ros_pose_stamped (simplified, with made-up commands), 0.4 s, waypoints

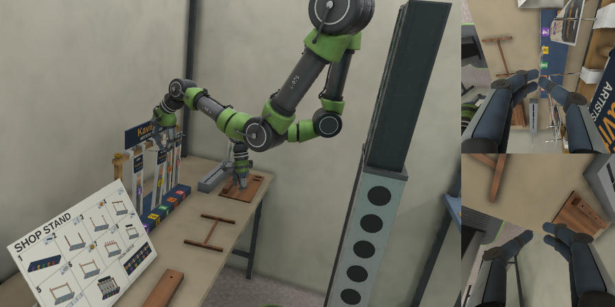R 377 -174 143, 8 -35 -93, 61 -72 33, 16, tips 0 -17 146, 12 16 147, -12 16 147. L 619 53 334, 0 0 -100, 100 -9 0, 0, tips 0 8 145, 12 -7 147, -12 -7 147. Base. Camera 32 1124 794, 27 -89 -36, -94 -33 10
right_pose: {position: {x: 0.3768, y: -0.1738, z: 0.1432}, orientation: {x: 0.928, y: 0.324, z: -0.019, w: 0.183}}
right_gripper: {position: 0.0155}
right_thumb: {thumb_x: 0.0000, thumb_y: -0.0170, thumb_z: 0.1457}
right_index: {index_x: 0.0115, index_y: 0.0157, index_z: 0.1469}
right_middle: {middle_x: -0.0115, middle_y: 0.0156, middle_z: 0.1470}
left_pose: {position: {x: 0.6190, y: 0.0531, z: 0.3339}, orientation: {x: -0.739, y: -0.673, z: 0.002, w: 0.002}}
left_gripper: {position: 0.0000}
left_thumb: {thumb_x: 0.0000, thumb_y: 0.0077, thumb_z: 0.1452}
left_index: {index_x: 0.0115, index_y: -0.0068, index_z: 0.1469}
left_middle: {middle_x: -0.0115, middle_y: -0.0069, middle_z: 0.1470}
base: {forward: 0.0000, left: 0.0000, turn_left: 0.000}

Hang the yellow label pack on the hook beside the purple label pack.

right_pose: {position: {x: 0.3773, y: -0.1741, z: 0.1430}, orientation: {x: 0.928, y: 0.324, z: -0.019, w: 0.182}}
right_gripper: {position: 0.0159}
right_thumb: {thumb_x: 0.0000, thumb_y: -0.0176, thumb_z: 0.1457}
right_index: {index_x: 0.0115, index_y: 0.0151, index_z: 0.1469}
right_middle: {middle_x: -0.0115, middle_y: 0.0157, middle_z: 0.1470}
left_pose: {position: {x: 0.6337, y: 0.0510, z: 0.3315}, orientation: {x: -0.740, y: -0.672, z: 0.000, w: 0.002}}
left_thumb: {thumb_x: 0.0000, thumb_y: -0.0001, thumb_z: 0.1420}
left_index: {index_x: 0.0115, index_y: -0.0001, index_z: 0.1444}
left_middle: {middle_x: -0.0115, middle_y: -0.0002, middle_z: 0.1443}
base: {forward: -0.0001, left: 0.0000, turn_left: 0.000}
